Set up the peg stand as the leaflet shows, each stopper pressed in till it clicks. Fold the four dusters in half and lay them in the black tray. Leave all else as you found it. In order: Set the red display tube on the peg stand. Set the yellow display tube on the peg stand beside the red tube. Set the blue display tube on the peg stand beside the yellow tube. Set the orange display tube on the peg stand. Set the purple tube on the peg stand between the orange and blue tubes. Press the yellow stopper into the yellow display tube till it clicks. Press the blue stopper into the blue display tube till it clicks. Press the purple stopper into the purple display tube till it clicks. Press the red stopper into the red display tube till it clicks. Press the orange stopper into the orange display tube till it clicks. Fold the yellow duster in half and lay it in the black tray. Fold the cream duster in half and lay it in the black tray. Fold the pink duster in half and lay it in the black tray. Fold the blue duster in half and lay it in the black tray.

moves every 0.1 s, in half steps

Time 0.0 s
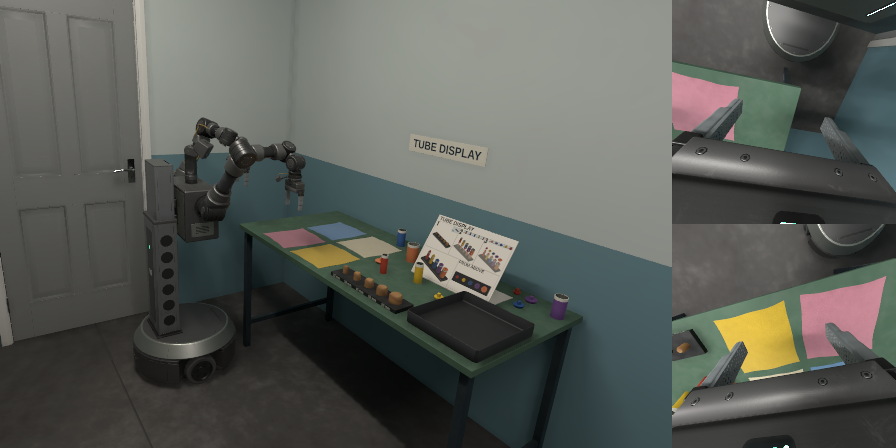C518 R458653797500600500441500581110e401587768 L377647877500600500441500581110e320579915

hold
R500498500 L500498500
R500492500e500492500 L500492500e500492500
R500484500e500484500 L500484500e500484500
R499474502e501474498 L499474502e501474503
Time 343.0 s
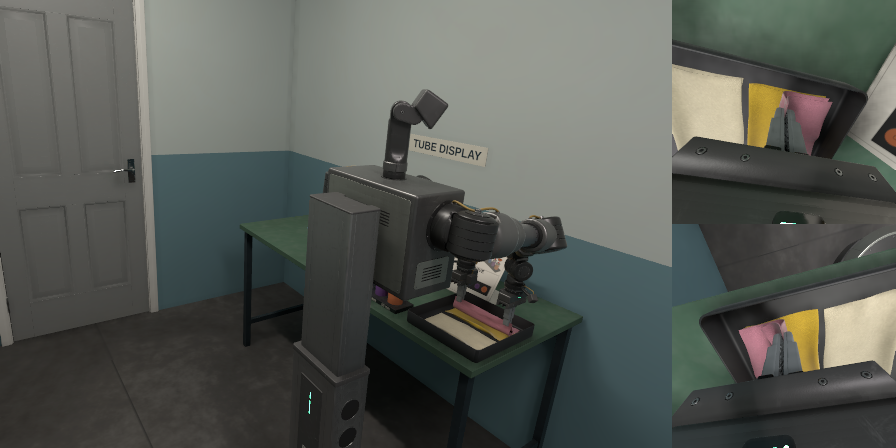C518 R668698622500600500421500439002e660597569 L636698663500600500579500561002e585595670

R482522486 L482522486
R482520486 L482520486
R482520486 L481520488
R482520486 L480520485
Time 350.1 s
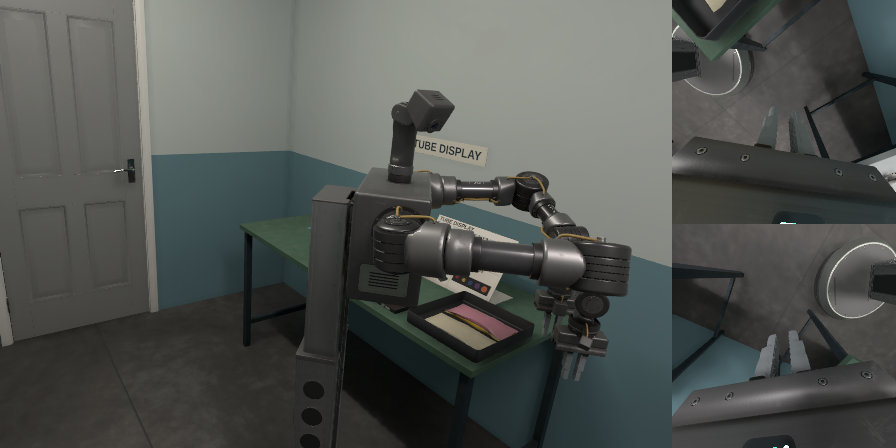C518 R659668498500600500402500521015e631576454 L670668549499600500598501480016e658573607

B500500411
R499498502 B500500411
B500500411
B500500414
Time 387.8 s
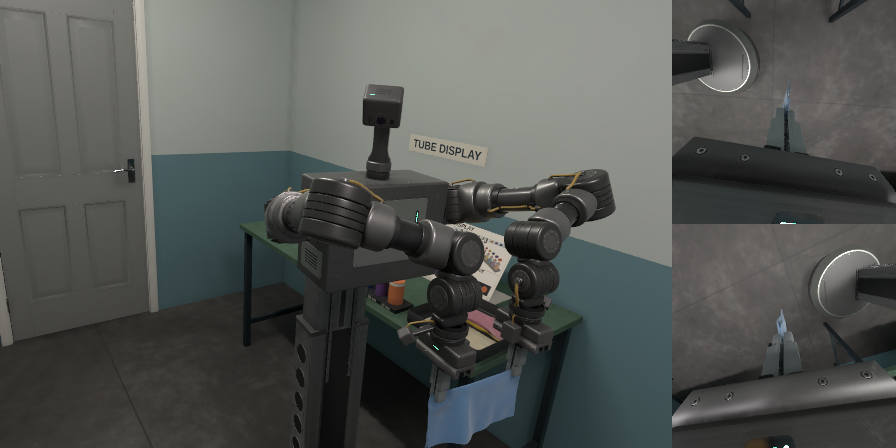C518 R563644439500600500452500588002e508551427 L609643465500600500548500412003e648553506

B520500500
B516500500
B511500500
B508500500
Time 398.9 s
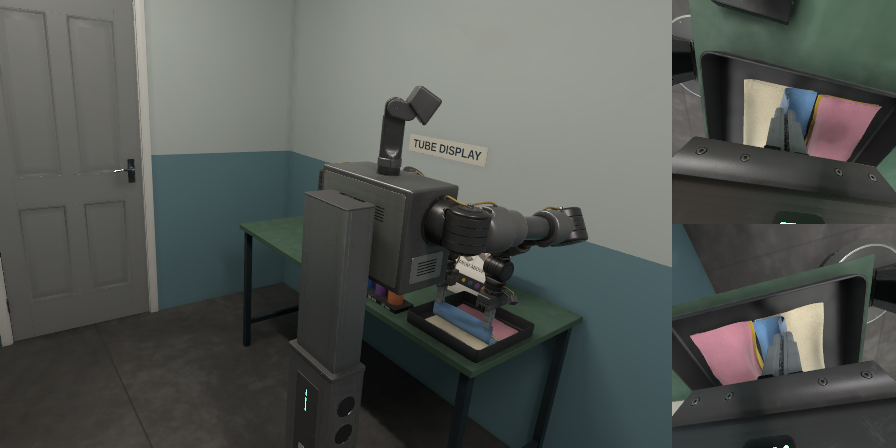C518 R644693603500600500421500439002e667587560 L612693645500600500580500561003e576589679

R484526487 L483526489
R485520489 L485520489
R484526487 L483526489
R484524487 L484522487
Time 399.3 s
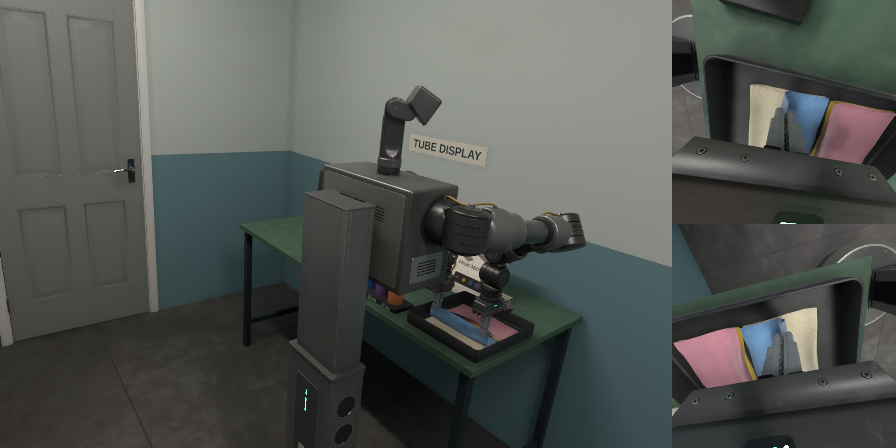C518 R641698601500600500421500439002e667591560 L609698643500600500580500561003e575593679

R486522488 L484522487
R484522487 L484522487
R482522486 L482522486
R482520486 L480520485
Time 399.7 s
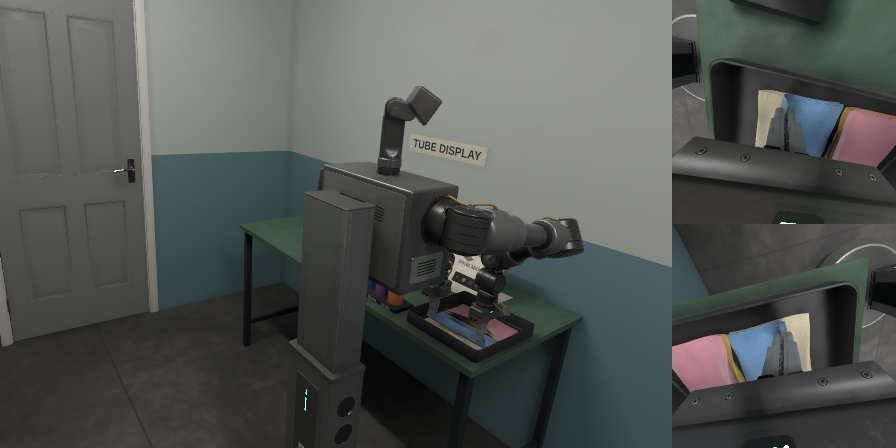C518 R637703598500600500421500439002e666595560 L605703640500600500580500561003e575597678

R480518485 L480518485
R480518485 L482518486
R482516486 L484516487e500510500
R487514488e499510502 L485514489e501510498
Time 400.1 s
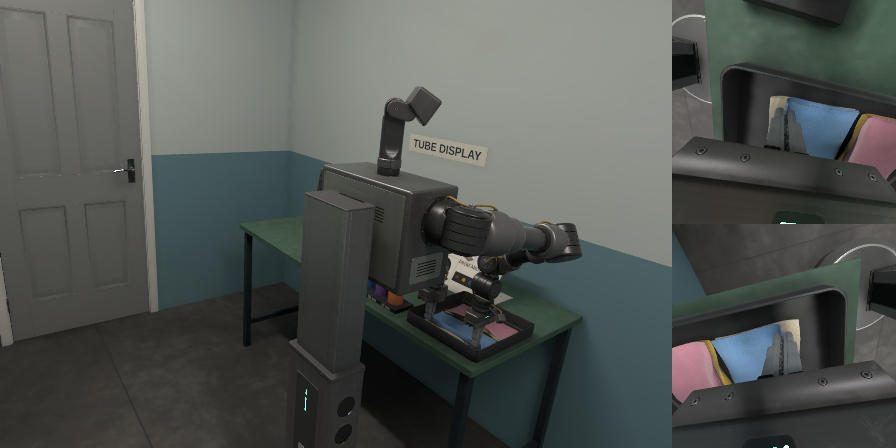C518 R634706595500600500421500439002e666599559 L602706637500600500580500561003e575600678

R489510491e499506502 L488510493e501506498
R492506494e499502502 L492506494e498506499
L495504496e500502500
hold
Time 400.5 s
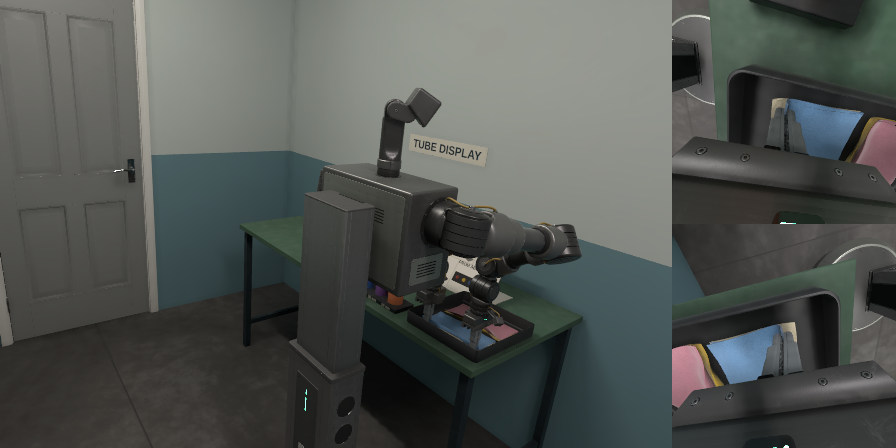C518 R632707594500600500421500439002e666600560 L600707636500600500580500561003e575601678

hold
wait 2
R500500500500502500513 L500500500500500500512
hold
hold
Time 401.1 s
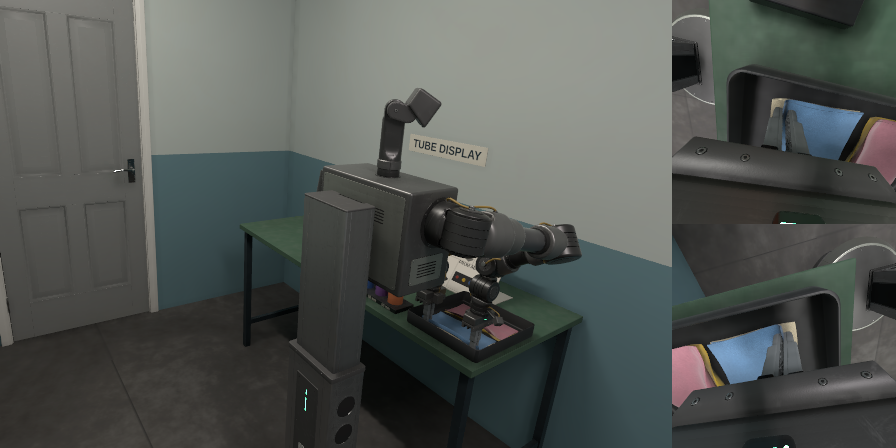C518 R632707594500600500420500439005e666600560 L600707636500600500580500561014e575601678

hold
hold
hold
R498500499 L498498499
R492498493 L492498494
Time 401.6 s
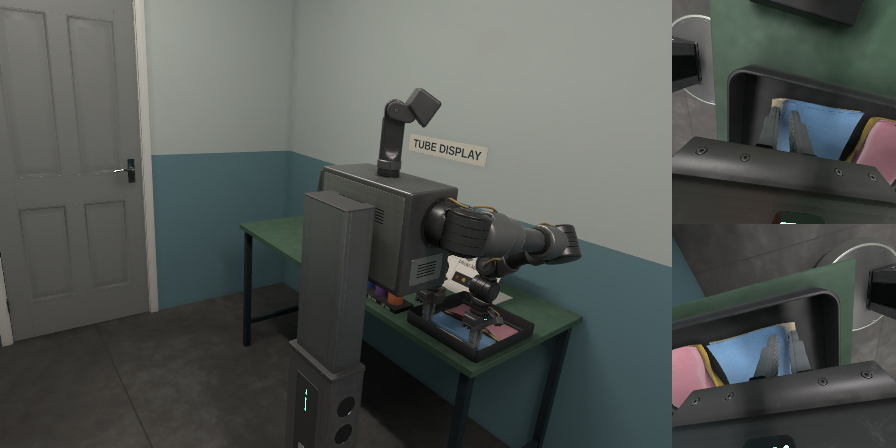C518 R632707594500600500420500439015e666600560 L600707636500600500580500561015e575601678

R486496488 L485496489
R483496484 L480496485
R482494486 L482494486
R485488489500500500497 L487488490
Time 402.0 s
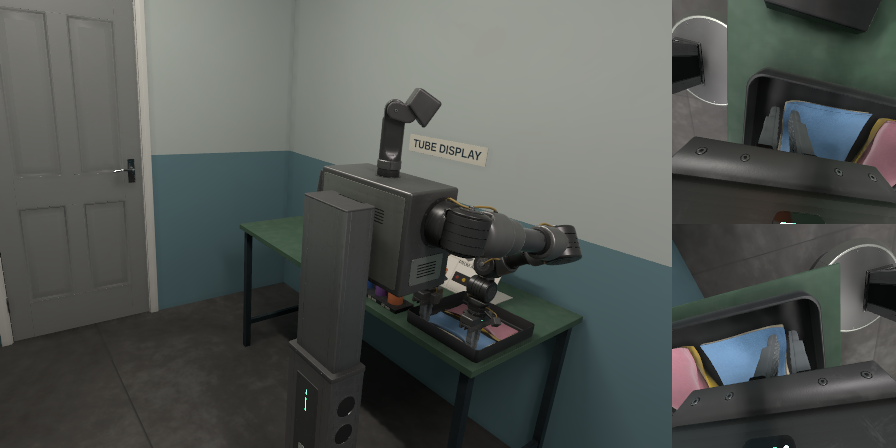C518 R629706592500600500420500440015e666600559 L597706633500600500580500561015e574601678

R492478494 L492480494
R497468497 L497468497
R500460500 L499460497
R500444500e506454502 L500444500
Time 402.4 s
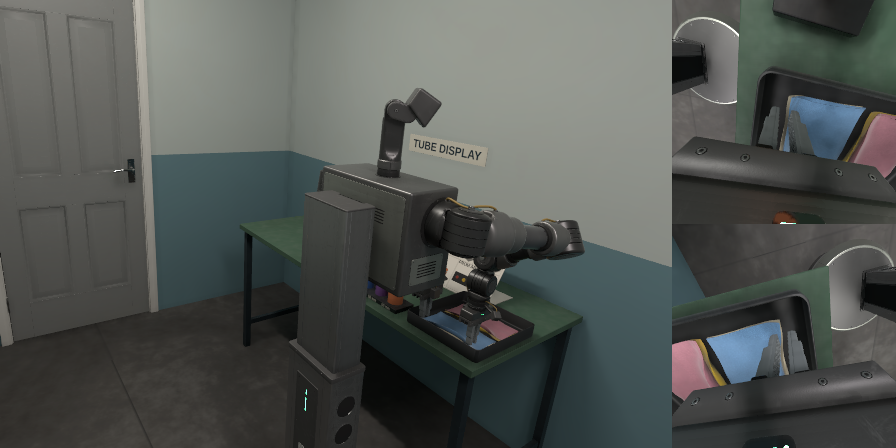C518 R628701591500600500420500439012e667596559 L596701633500600500580500561015e575598679

R500430500e505440504 L500432500
R498420499 L500422500
R498420499500500500503 L498422499e501430507
R501422498 L497424501
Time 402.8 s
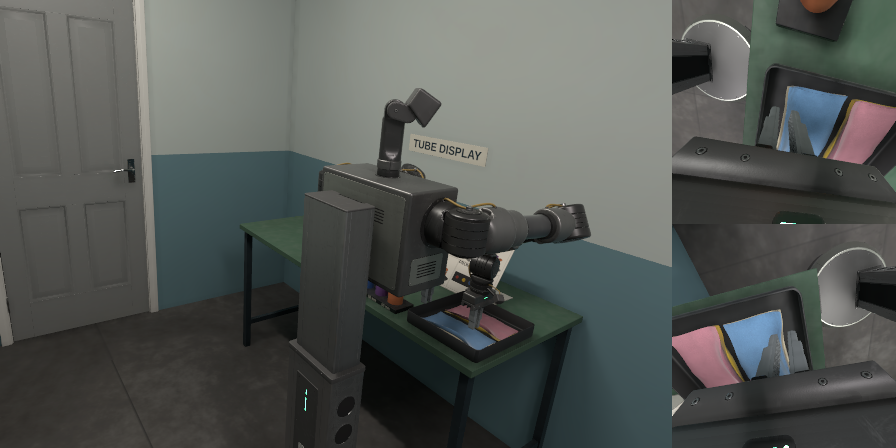C518 R628685591500600501420500439014e668584559 L596685633500600500580500561015e575586680

R504426495 L497426503
R507430488 L490430509
R514436477 L482436517
R521442465 L473442528
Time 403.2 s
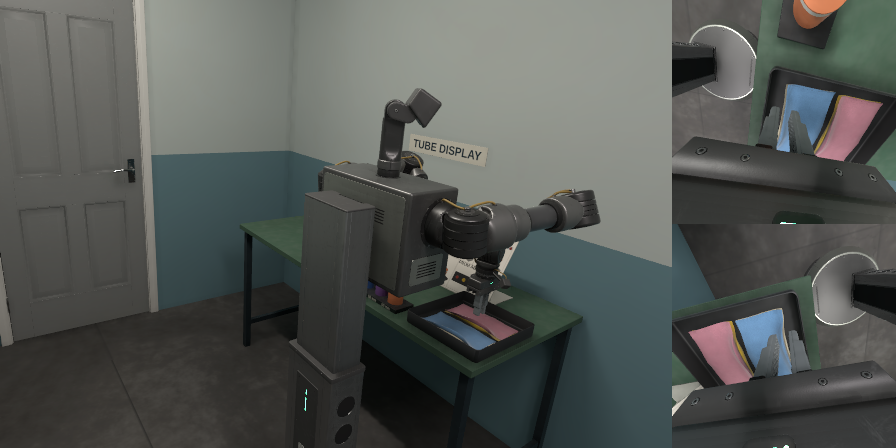C518 R630671588500600501420500439015e670573555 L594672635500600500580500561015e572574683

R526448457e518450447 L467446534
R529454449e519454437 L460452540
R533456446e517456431 L457454543500498500500
R534458443 L453458546
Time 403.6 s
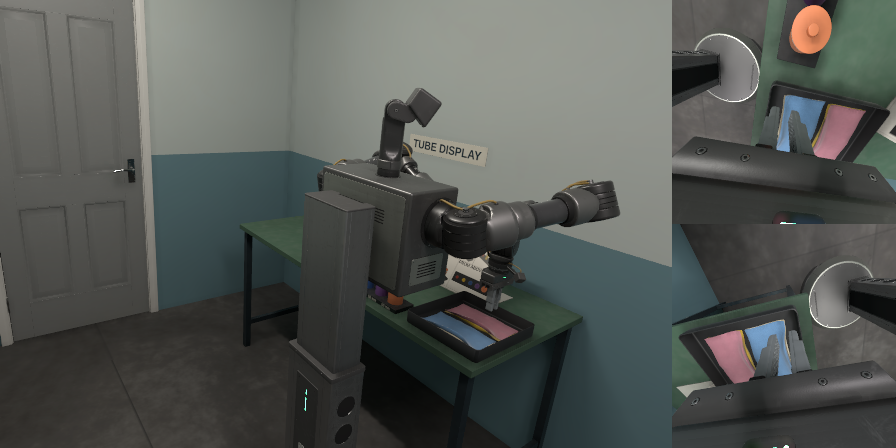C518 R636662578500600501420500439015e673564543 L586662643500600500579500561015e562566690

R533458446 L457456543
R529462451498498499500 L461462538
R526468459 L467466532
R519474469 L474476526
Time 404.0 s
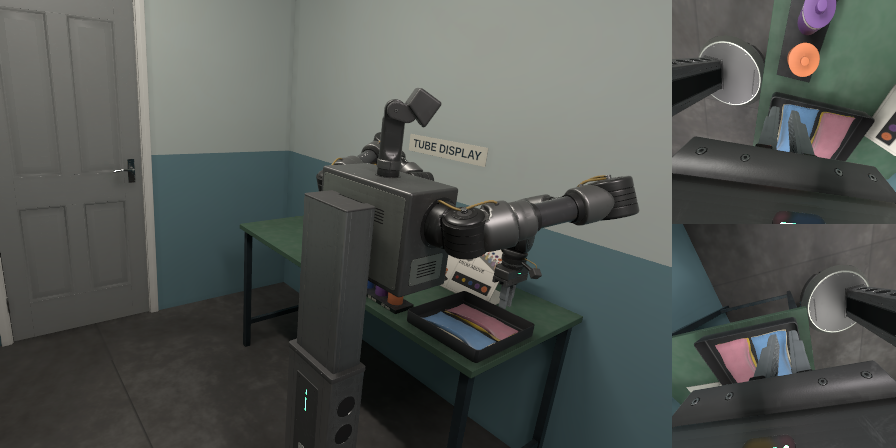C518 R641655569500600500421500439015e676558529 L579655650500600500579500561015e551560696

R514482477 L482482518e469478513
L490492509
R504498495
L500500500
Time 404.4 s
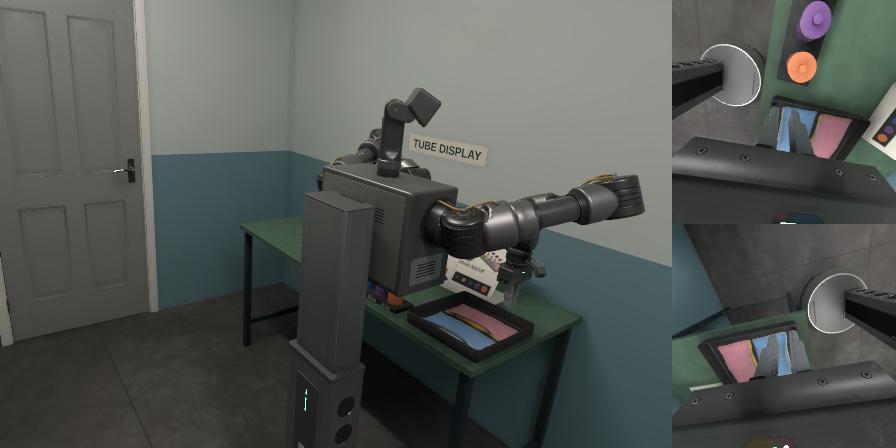C518 R643653567500600500421500439015e676556525 L577653652500600500579500561015e547557698

hold
hold
hold
R500500500500500500540 L500500500500500500540
R500500500500500500540 L500500500500500500540
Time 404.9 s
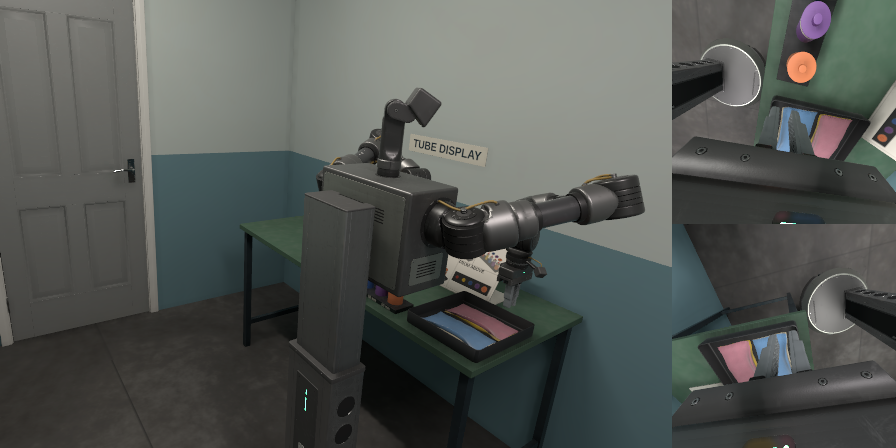C518 R643653567500600500421500439015e676556525 L577653652500600500579500561017e547557698

R500500500500500500540 L500500500500500500540
R500500500500500500540 L500500500500500500540
R498498499500500500540 L500500500500500500540
R498498499500500500540 L500500500500500500540
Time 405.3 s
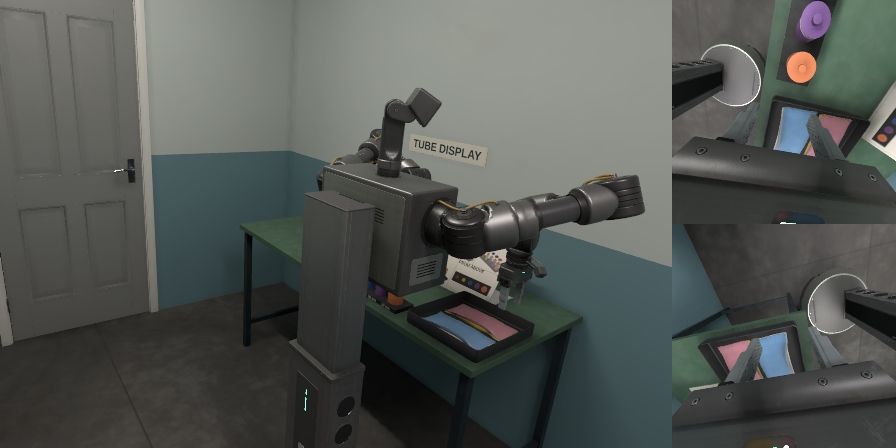C518 R643653567500600500421500439073e676556525 L577653652500600500579500561075e547557698

R500500500500500500537 L498500499500500500535
hold
R500500500
hold
hold
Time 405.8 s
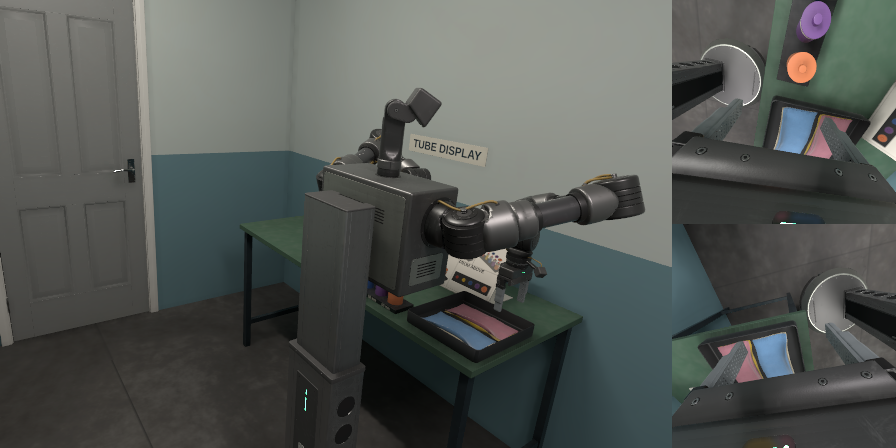C518 R643653567500600500421500439110e676556525 L577653652500600500579500561110e547557698

hold
B497500500
B486500500
B472500500
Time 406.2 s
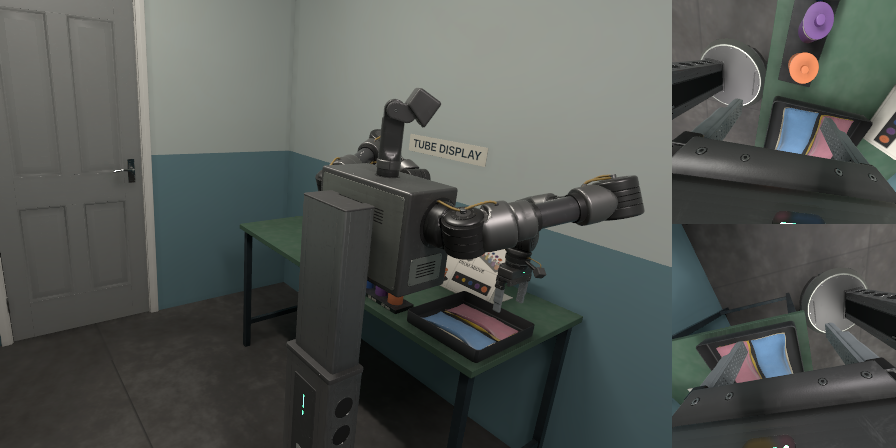C518 R641654566500600499421499439110e674556523 L575654651500600500579501561110e545557696

B457500500
B447500500
B439500500
L497498497 B438500500
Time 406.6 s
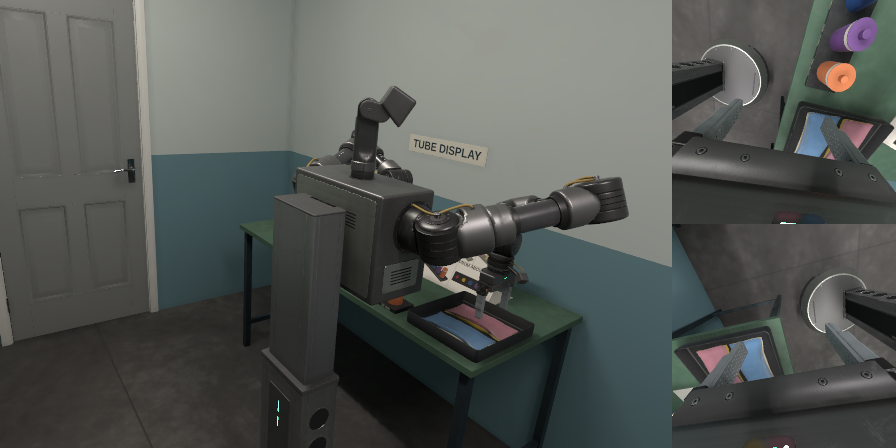C518 R622653551500600500421500439110e658556511 L556653636500600500579500561110e529557684

B440500500
B447500500
B457500500
B470500500
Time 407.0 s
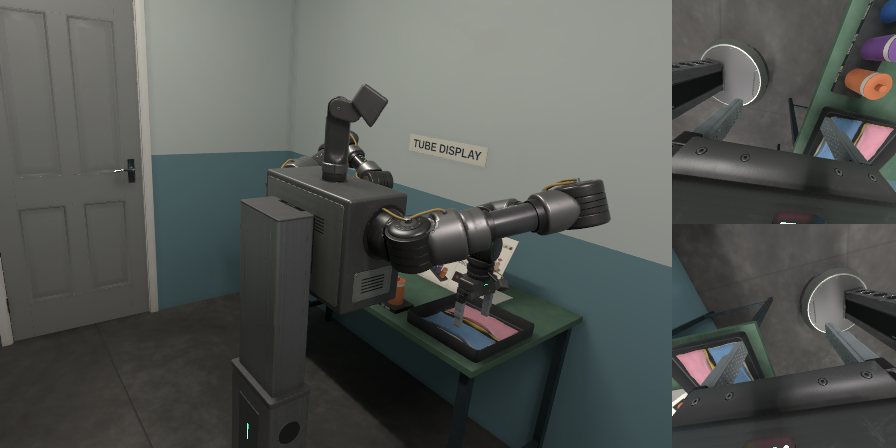C518 R605653538501600500421500439110e640556497 L540653623500600500579500561110e511557670

B486500500
hold
hold
hold
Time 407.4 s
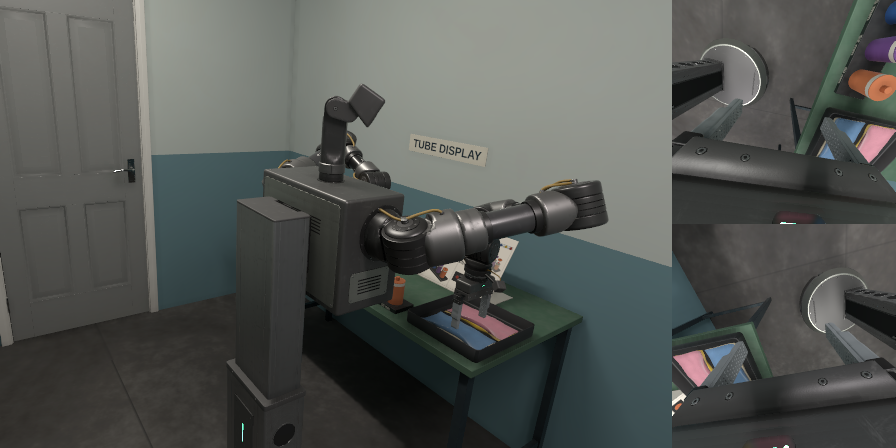C518 R605653538500600500421500439110e638556495 L539653623500600500579500561110e509557668

hold
hold
hold
hold
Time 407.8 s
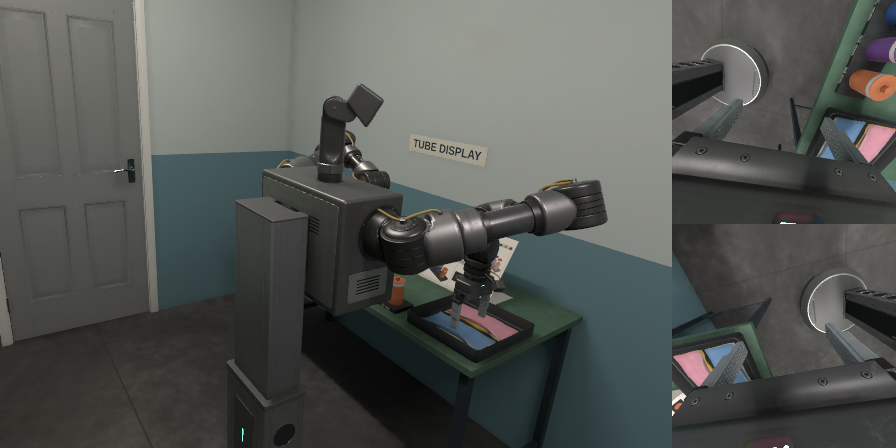C518 R604653537500600500421500439110e638556495 L538653622500600500579500561110e509557668

hold
hold
hold
hold
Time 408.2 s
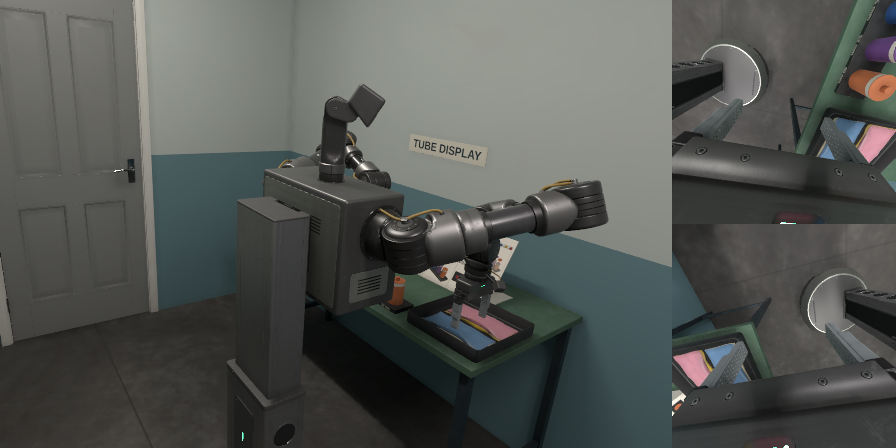C518 R605653537500600500421500439110e638556495 L539653623500600500579500561110e509557668

hold
hold
hold
hold
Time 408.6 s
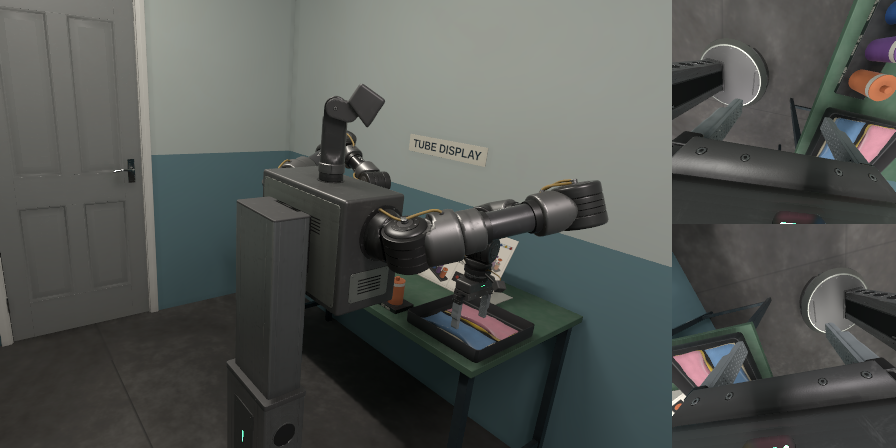C518 R605653537500600500421500439110e638556495 L539653623500600500579500561110e509557668

hold
hold
hold
hold
hold
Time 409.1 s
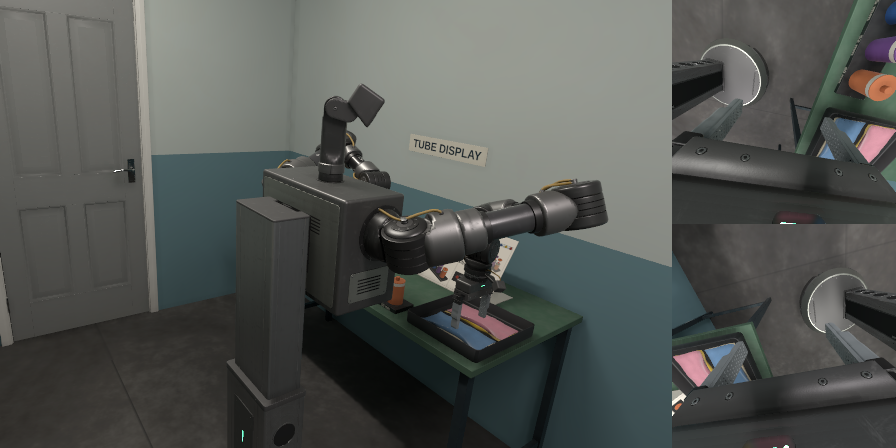C518 R605653537500600500421500439110e638556495 L539653622500600500579500561110e509557668

hold
hold
hold
hold
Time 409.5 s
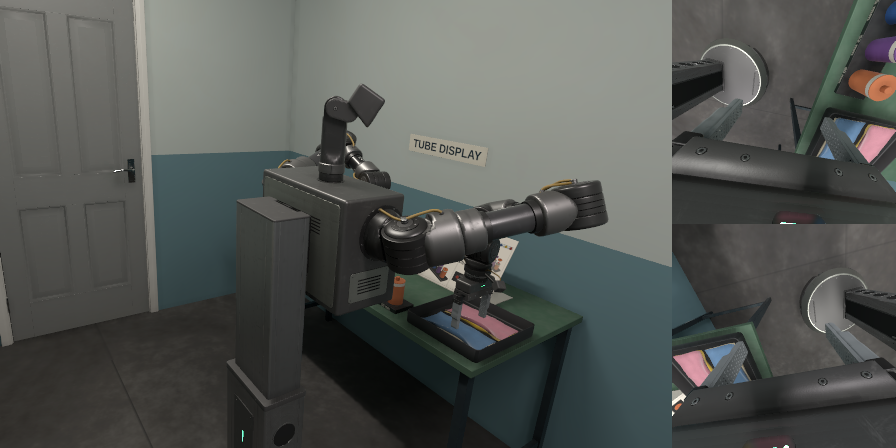C518 R605653537500600500421500439110e638556495 L539653623500600500579500561110e509557668

done
